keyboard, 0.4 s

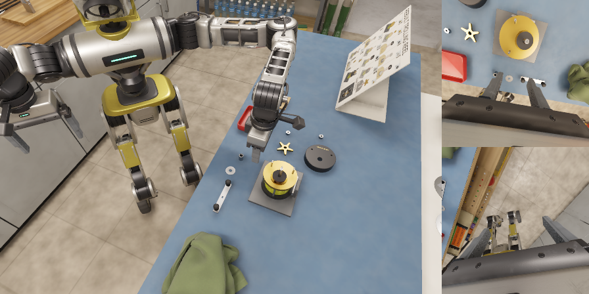R -408 484 397, 0 100 0, -93 0 -36, 110. L 97 619 457, 0 100 0, -41 0 -91, 51. Base. Camera 793, -2 79 61, 100 2 0

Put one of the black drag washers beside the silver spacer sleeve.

L> d57 s31
